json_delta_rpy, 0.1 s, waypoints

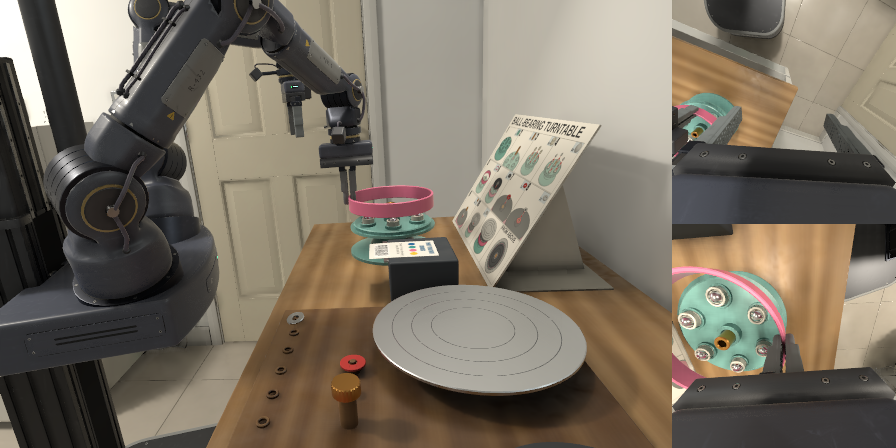R 477 39 126, 0 0 -100, -96 26 0, 4. L 402 264 266, 0 0 -100, 0 100 0, 110. Base. Camera 282 -843 329, 17 95 -28, 98 -20 -8

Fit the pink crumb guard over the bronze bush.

{"right": {"position": {"x": -0.5, "y": 0.7, "z": -5.8}, "rotation": {"roll": 0.0, "pitch": -0.1, "yaw": 0.0}, "grip": 0.00}, "left": {"position": {"x": 0.1, "y": 0.4, "z": -0.2}, "rotation": {"roll": 0.0, "pitch": -0.1, "yaw": 0.0}}, "base": {"forward": -0.1, "left": -0.1, "turn_left": 0.0}}
